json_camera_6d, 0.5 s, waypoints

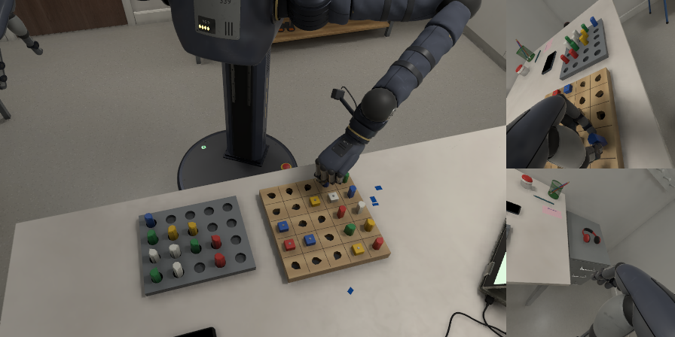R -477 -210 757, -1 63 78, -30 74 -60, 96, tips 15 -12 123, 21 106 124, 4 106 125, -13 107 122, -28 104 102. L 183 25 926, 2 63 78, 80 -47 36, 5, tips 15 -32 124, 16 -59 125, 7 -45 63, -10 -43 56, -22 -42 51. Camera 1526, 1 -63 -78
{"right": {"position": [-0.477, -0.210, 0.757], "rotation": [0.955, 0.237, -0.178, -0.297, 0.743, -0.600], "gripper": 0.096, "thumb": [0.015, -0.012, 0.123], "index": [0.021, 0.106, 0.124], "middle": [0.004, 0.106, 0.125], "ring": [-0.013, 0.107, 0.122], "little": [-0.028, 0.104, 0.102]}, "left": {"position": [0.183, 0.025, 0.926], "rotation": [-0.595, -0.618, 0.515, 0.804, -0.471, 0.363], "gripper": 0.005, "thumb": [0.015, -0.032, 0.124], "index": [0.016, -0.059, 0.125], "middle": [0.007, -0.045, 0.063], "ring": [-0.010, -0.043, 0.056], "little": [-0.022, -0.042, 0.051]}}

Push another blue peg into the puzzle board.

{"right": {"position": [-0.477, -0.210, 0.757], "rotation": [0.955, 0.237, -0.178, -0.297, 0.743, -0.600], "gripper": 0.096, "thumb": [0.015, -0.012, 0.123], "index": [0.021, 0.106, 0.124], "middle": [0.004, 0.106, 0.125], "ring": [-0.013, 0.107, 0.122], "little": [-0.028, 0.104, 0.102]}, "left": {"position": [0.183, 0.019, 0.918], "rotation": [-0.609, -0.615, 0.501, 0.793, -0.480, 0.374], "gripper": 0.010, "thumb": [0.015, -0.028, 0.124], "index": [0.016, -0.063, 0.125], "middle": [0.007, -0.044, 0.063], "ring": [-0.011, -0.043, 0.055], "little": [-0.021, -0.041, 0.051]}}
